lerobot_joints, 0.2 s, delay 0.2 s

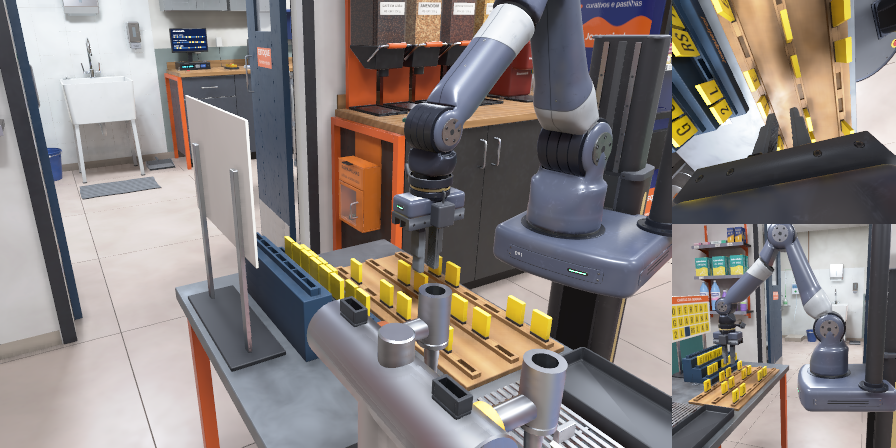R joints 8 32 99 0 48 -83, 457 -57 912, 0 -1 -100, -97 26 0, 20. Torso joints 501. Base. Camera 1112 414 1281, -65 -68 -35, -72 69 -1
{"j1.pos": 8.0, "j2.pos": 32.2, "j3.pos": 99.4, "j4.pos": -0.4, "j5.pos": 48.3, "j6.pos": -82.8, "grip.pos": 18, "t1.pos": 501.4, "forward.pos": 0.0, "left.pos": 0.0, "turn_left.pos": 0.0}

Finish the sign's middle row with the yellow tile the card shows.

{"j1.pos": 0.1, "j2.pos": 32.3, "j3.pos": 105.2, "j4.pos": -0.1, "j5.pos": 42.8, "j6.pos": -75.0, "grip.pos": 18, "t1.pos": 501.4, "forward.pos": 0.1, "left.pos": -0.1, "turn_left.pos": 0.0}
